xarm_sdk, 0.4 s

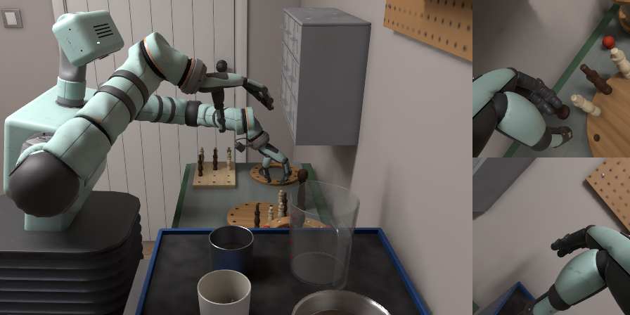R 496 -237 444, 42 9 -90, 88 17 43, 81, tips 13 -10 103, 18 89 104, 3 90 105. L 595 150 119, 0 0 -100, -98 19 0, 24, tips 12 -21 104, 20 -58 105, 6 -58 105. Base. Camera 484 -1071 710, -1 92 -39, 100 1 0
right.set_servo_cartesian([496.1, -236.7, 443.6, 154.3, -0.1, 101.0])
right.set_gripper_position(850)
right.move_thumb(12.6, -10.4, 103.3)
right.move_index(17.8, 89.0, 104.3)
right.move_middle(3.4, 89.7, 105.3)
left.set_servo_cartesian([595.1, 149.5, 119.5, -179.8, 0.2, -101.0])
left.set_gripper_position(256)
left.move_thumb(12.4, -21.0, 104.0)
left.move_index(20.0, -57.7, 105.1)
left.move_middle(5.6, -57.9, 105.0)
base.move(0.0, 0.0, 0.0)

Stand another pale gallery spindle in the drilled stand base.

right.set_servo_cartesian([495.6, -235.2, 444.1, 154.3, -0.1, 101.0])
right.move_thumb(12.6, -10.3, 103.3)
right.move_middle(3.4, 89.6, 105.3)
left.set_servo_cartesian([548.9, 234.3, 120.4, -180.1, -0.1, -101.9])
left.set_gripper_position(254)
left.move_thumb(12.5, -20.8, 104.1)
left.move_index(20.1, -57.3, 105.0)
left.move_middle(5.5, -57.5, 105.0)
base.move(-0.1, 0.0, 0.0)
